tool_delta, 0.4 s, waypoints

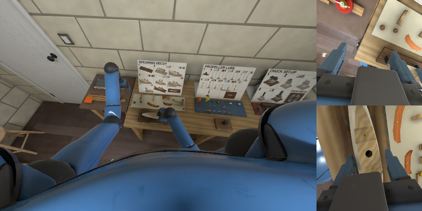R 10 793 350, -27 90 34, 10 -32 94, 66. L -270 653 480, 0 100 0, 99 0 15, 94. Camera 863, 0 87 49, 100 0 0

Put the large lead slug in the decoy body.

R493530464499497517463 L500500500
